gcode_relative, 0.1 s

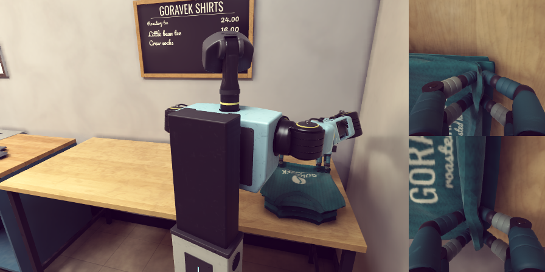R 574 -239 81, -17 -4 -98, 96 23 -18, 3, tips 18 -12 129, 19 6 128, -19 8 129, -19 -11 130. L 523 -35 81, -18 -4 -98, 95 24 -18, 1, tips 19 12 129, 19 -6 127, -19 -9 129, -19 8 128. Base. Camera -666 -364 668, 79 51 -34, 53 -84 -3

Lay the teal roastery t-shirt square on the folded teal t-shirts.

T1 G91 G1 X0.0 Y0.0 Z0.0 A0.0 B0.0 C0.0 S0.0
T2 G91 G1 X0.0 Y0.0 Z0.0 A0.0 B0.0 C0.0 S0.0
